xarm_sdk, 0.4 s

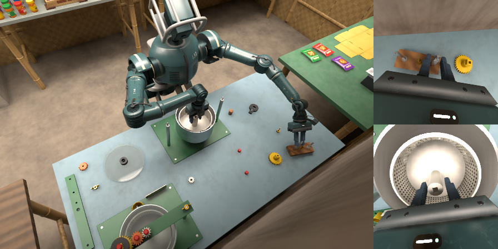R 349 -61 154, 0 -1 -100, 1 100 -1, 43. L 734 369 91, 66 -25 -71, -35 -94 0, 24. Base. Camera 839 -469 1061, -45 32 -84, 53 85 5
right.set_servo_cartesian([349.4, -61.1, 153.8, -179.7, 0.1, 179.4])
right.set_gripper_position(335)
left.set_servo_cartesian([734.3, 368.8, 91.2, -180.0, -44.9, -20.6])
left.set_gripper_position(183)
base.move(0.0, 0.0, 0.0)

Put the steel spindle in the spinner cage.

left.set_servo_cartesian([734.4, 368.8, 81.5, -180.0, -44.9, -20.7])
